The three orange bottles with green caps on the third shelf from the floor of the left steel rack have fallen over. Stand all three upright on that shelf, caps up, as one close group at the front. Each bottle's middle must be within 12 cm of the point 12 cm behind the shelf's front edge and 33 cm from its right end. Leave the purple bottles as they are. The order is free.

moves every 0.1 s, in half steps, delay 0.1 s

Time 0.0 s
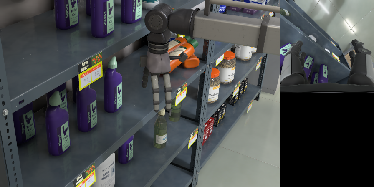C529 R515656523500600500522500403126t518426647i518574647m482574647r482426647e538594514

hold
R500502500
R500510500e500510500
R500520500e500520500
R500532500e500532500
R500540500e500540500
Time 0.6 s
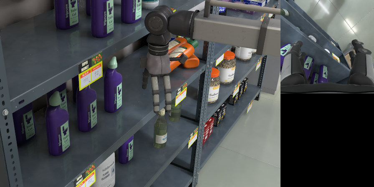C529 R515657523500600500523500403126t518426647i518574647m482574647r482426647e538596514

R500550500e500544500
R500558500e500546500
R500560500e500548500
R500560500e500546500
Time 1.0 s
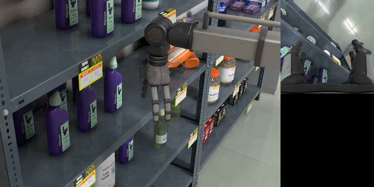C529 R515668523500600500523500403126t518426647i518574647m482574647r482426647e538607514

R500562500e500546500
R500560500e500546500
R500560500e500546500
R500558500e500546500
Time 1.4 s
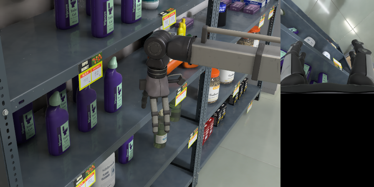C529 R515678523500600500523500403126t518426647i518574647m482574647r482426647e538618514

R498558499e500546500
R498562499e500546500
R500560500e500546500
R500560500e500548500
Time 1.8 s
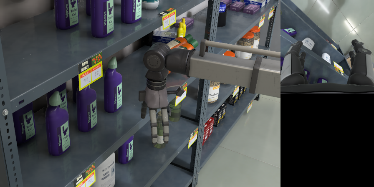C529 R515688523500600500522500403126t518426647i518574647m482574647r482426647e538627514

R500560500e500548500
R500560500e500546500
R500560500e500548500
R500560500e500546500
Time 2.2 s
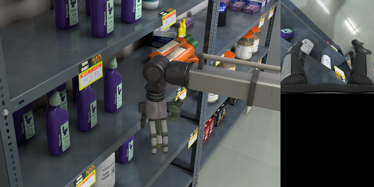C529 R515698523500600500522500403126t518426647i518574647m482574647r482426647e538637514

R500560500e500548500
R500558500e500546500
R500560500e500548500
R500556500e500548500
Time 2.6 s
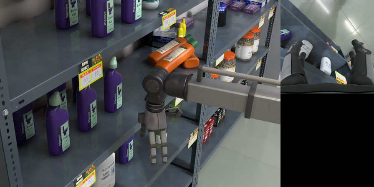C529 R515708523500600500523500403126t518426647i518574647m482574647r482426647e538647514

R500546500e500546500
R500534500e500534500
R500518500e500518500
hold
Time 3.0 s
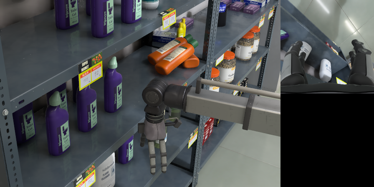C529 R515716523500600500523500403126t518426647i518574647m482574647r482426647e538655514

hold
R499500506494518506500t500502500i500499500m500499500r500501500
R498500512488538514500t500507500i500493500m500493500r500507500
R497496521482558520500t500512500i500488500m500488500r500512500
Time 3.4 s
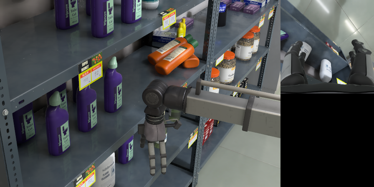C529 R514716524497600498515498401126t518428647i518573647m482573647r482427647e540655517

R493492528478572522500t500511500i500489500m500489500r500511500
R492488535473580524500t500508499i500490499m500490499r500510499
R494482540469582522500t500505500i500489500m500489500r500511500
R497478546468584521500t500505500i500489500m500489500r500511500
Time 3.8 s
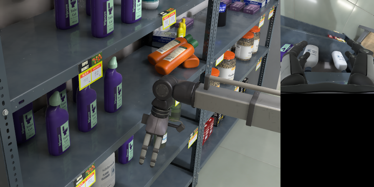C529 R513715528481597489473484405103t518440647i518559647m482559647r482441647e547655524

R498478549466584520500t500506500i500488500m500488500r500512500
R499478550465580517500t500507500i500496500m500496500r500504500
R499478550467572514500t500508500i500496500m500496500r500504500
R503476552466568511500i500499500m500499500r500501500
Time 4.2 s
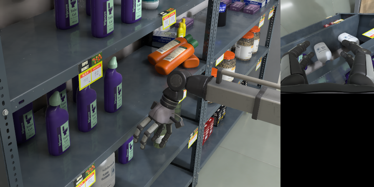C529 R512709539457589484427455448082t518449647i518547647m482547647r482453647e560655537

R505476556465566513500t500504500i500486499m500486499r500514499
R508474564461572512500t500499500i500498500m500498500r500502500
R510472572455578514500t500499500i500499500m500499500r500501500
R515470584451582514500t500503500i500505500m500505500r500495500
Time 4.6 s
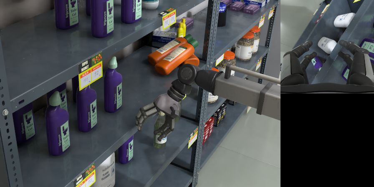C529 R512704551442580487419442502072t518453647i518540647m482540647r482460647e569655546

R519470589448582514500
R521470592446582515500
R525472594446580515500
R527472598446578515500
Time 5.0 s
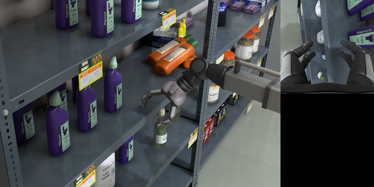C529 R515699567430571495440445557072t518456647i518544646m482544646r482456647e577655554

R531474600445576517500
R533478597446572518500
R534482595448570519500
R536482596447566521500
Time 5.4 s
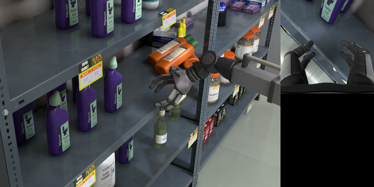C529 R522693591422562510494476597072t518456647i518544646m482544646r482456646e588654567

R536484596449564522500
R536486598449562522500
R537490597449562522500
R537492597448560523500
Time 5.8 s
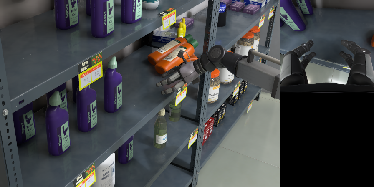C529 R530689611421557524538515591072t518456647i518544646m482544646r482456646e595654578

R539494598450558524500
R537496597450556524500
R532498589453552522500
R527500582457546519500
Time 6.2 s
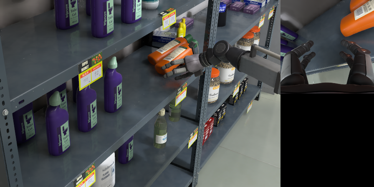C529 R537688629423554534561548563072t518456647i518544646m482544646r482456646e598655588

R520500566466536515500
R512500539481522510500
R506500515
hold
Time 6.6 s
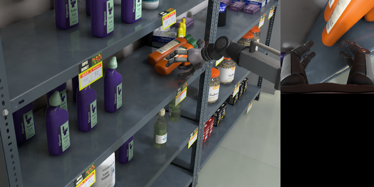C529 R542688643426554540567567532072t518456647i518544646m482544646r482456646e600655597

R498500499500500500500
R500500500
R503498504495504504500
R507496508491508508500
R510494515484514512500
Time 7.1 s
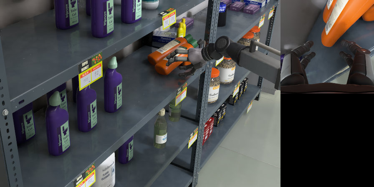C529 R542688643426554541566569529072t518456647i518544646m482544646r482456646e601655597

R513494519480516514500
R513494521480518514500
R516494525478520515500
R515496527478520515500
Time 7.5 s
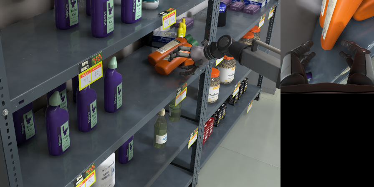C529 R545687648426552543560579509072t518456647i518544646m482544646r482456646e604655600

R513498530476520514500
R508502534477520512500
R505506540476518510500
R492512546479514504500
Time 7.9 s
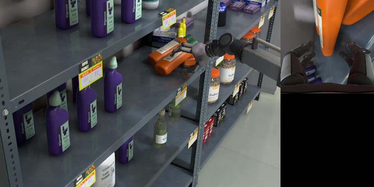C529 R547687654427552544553584490072t518456647i518544646m482544646r482456646e605655604

R481516549482510499500t500503500i500497500m500497500r500503500
R473518544488504493500t500505500i500495500m500495500r500505500
R476516530493498492500t500505500i500495500m500495500r500505500
R484510516t500505500i500495500m500495500r500505500
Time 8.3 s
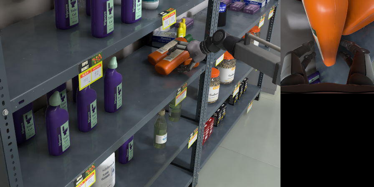C529 R543690663430558541554581477064t518460647i518540646m482540646r482460646e598654616

Rt500507499i500490499m500490499r500510499
R500500500t500502500i500498500m500498500r500502500
Rt500505499i500493499m500492499r500507499
Rt500515497i500480496m500478495r500520496
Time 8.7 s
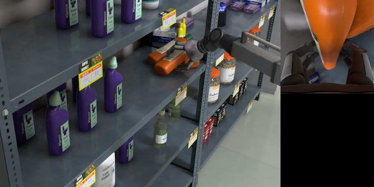C529 R542691664430559541555580477054t518464646i518534646m482536646r482466646e597654618

Rt500525493i500466489m500464488r500534489
Rt500527491i500466487m500462486r500533487
hold
Rr500531488
hold
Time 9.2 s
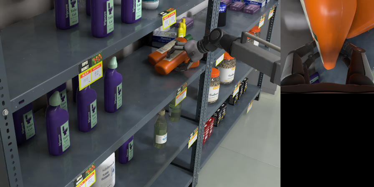C529 R542691664430559541555580477045t518469646i518529645m482533646r482472645e597654618

hold
R496492491508500502500
R489484482515498502500
R477476471524494502500
R466470467530492501500
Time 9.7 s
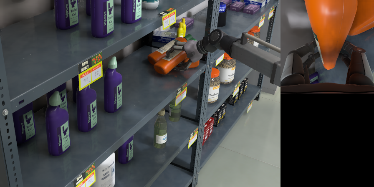C529 R539688661429555545555583486045t519469646i518529645m482533646r482473645e596654612

R454468463536488497500
R445468460542486494500
R437472460544484488500
R438476463543482485500
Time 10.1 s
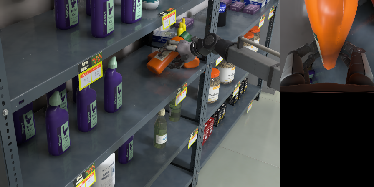C529 R530683655427546551558581510045t519469646i518529645m482533646r482473645e591654604

R440480464542482482500
R443484466541482480500
R444488464541482477500
R449492464538480478500
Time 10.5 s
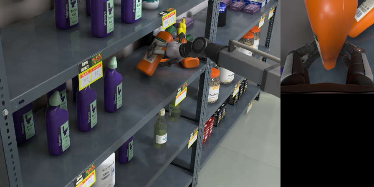C529 R516679647426540554565563543045t519469646i518529645m482533646r482472645e578654594

R454494467536482477500
R459498470533482477500
R466500471532484476500
R471500474529484477500
